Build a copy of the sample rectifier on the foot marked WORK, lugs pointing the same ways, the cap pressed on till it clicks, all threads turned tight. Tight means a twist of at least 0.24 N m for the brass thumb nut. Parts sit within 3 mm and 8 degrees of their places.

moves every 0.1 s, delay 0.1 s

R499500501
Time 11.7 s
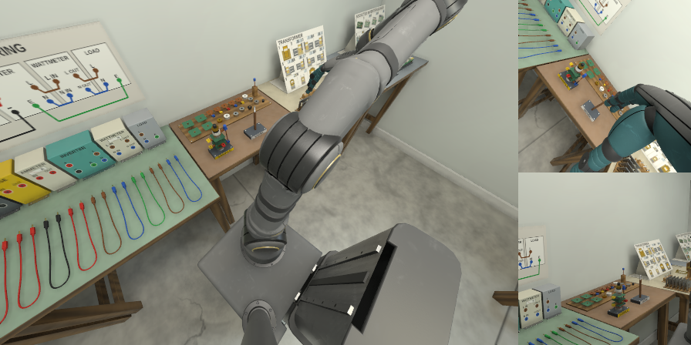C557 R545567352500600500424500565080t513490603i518589604m503590605e515546285 E451556

E510499
E535496
E569493
E600489
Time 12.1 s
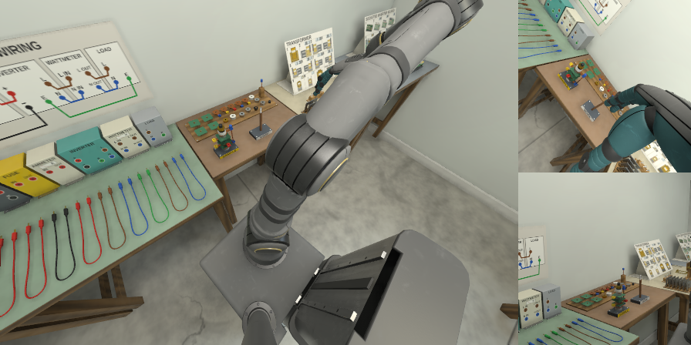C557 R550568350500600500427500568080t513490603i518589604m503590605e517546284 E457555

E617488
E615488
E593490
E559494
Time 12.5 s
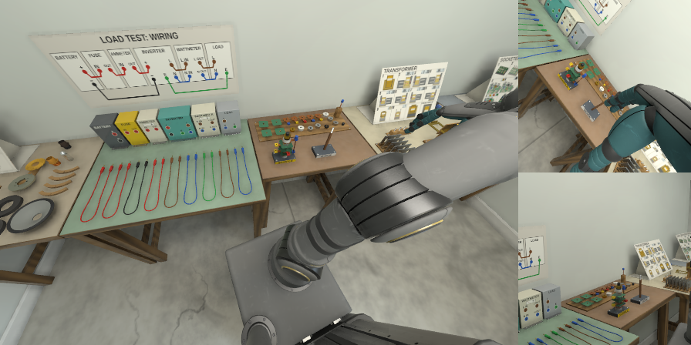C553 R595567319500600500463500593080t513490603i518589604m503590605e538546274 E484553

hold
hold
hold
hold
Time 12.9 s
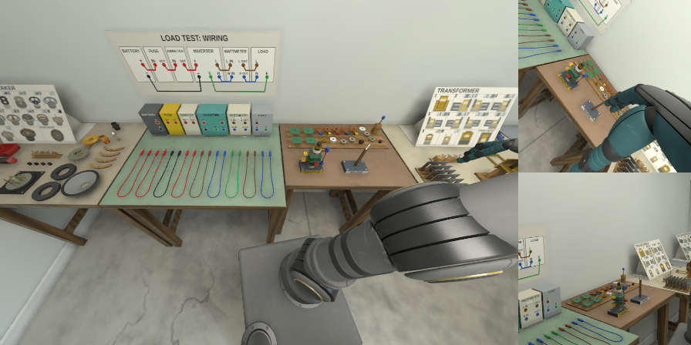C551 R615568300500600500482500598080t513490603i518589604m503590605e549546266 E490552

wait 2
B500499500
B498493499
B495482497
B492470495
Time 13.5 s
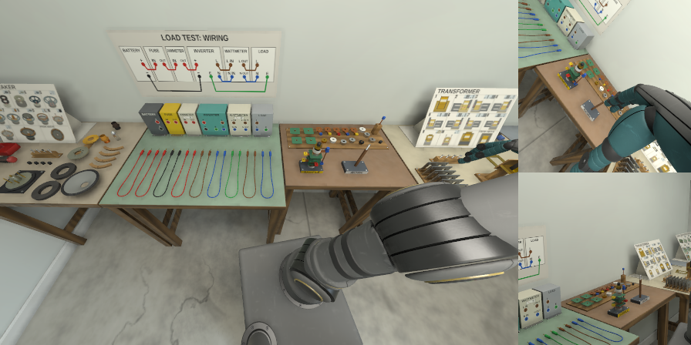C552 R615569299500600500483500599080t513490603i518589604m503590605e550548267 E490552

B490458493
B487449491
B485442489
B484437489
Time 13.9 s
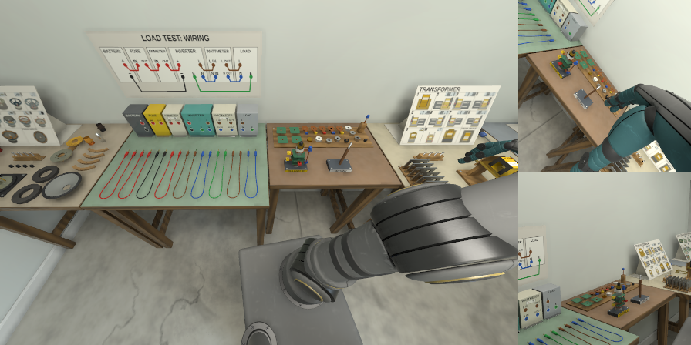C552 R618571297500600500484500599080t513490603i518589604m503590605e552549265 E490552

B483434489
B483434489
B484437489
B486443490
